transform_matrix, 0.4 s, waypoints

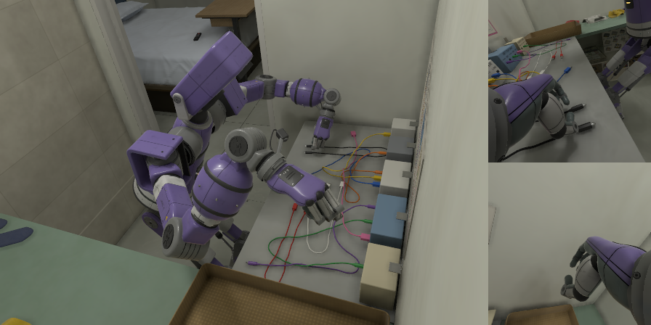R 606 -368 448, 46 -6 -89, 78 -45 43, 10, tips 17 29 107, 18 65 108, 7 43 74, -10 41 66. L 363 388 28, -33 -7 -94, -20 98 0, 9, tips 17 -29 106, 18 -64 107, 6 -44 75, -10 -40 66. Base. Camera 724 -865 1015, -39 68 -62, 91 38 -15
right matrix: 0.427 0.781 0.456 0.606 0.890 -0.453 -0.057 -0.368 0.162 0.430 -0.888 0.448; gripper: 0.010; thumb: 0.017 0.029 0.107; index: 0.018 0.065 0.108; middle: 0.007 0.043 0.074; ring: -0.010 0.041 0.066
left matrix: -0.921 -0.200 -0.333 0.363 -0.188 0.980 -0.068 0.388 0.340 0.000 -0.940 0.028; gripper: 0.009; thumb: 0.017 -0.029 0.106; index: 0.018 -0.064 0.107; middle: 0.006 -0.044 0.075; ring: -0.010 -0.040 0.066
base: 0.000 0.000 0.000

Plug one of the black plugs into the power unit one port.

right matrix: 0.427 0.781 0.456 0.607 0.890 -0.453 -0.057 -0.368 0.162 0.430 -0.888 0.448; thumb: 0.017 0.028 0.106; index: 0.017 0.065 0.108; middle: 0.007 0.043 0.075; ring: -0.010 0.041 0.065
left matrix: -0.922 -0.199 -0.333 0.351 -0.188 0.980 -0.066 0.371 0.339 0.002 -0.941 -0.002; gripper: 0.010; thumb: 0.018 -0.029 0.106; index: 0.018 -0.065 0.108; ring: -0.010 -0.040 0.067
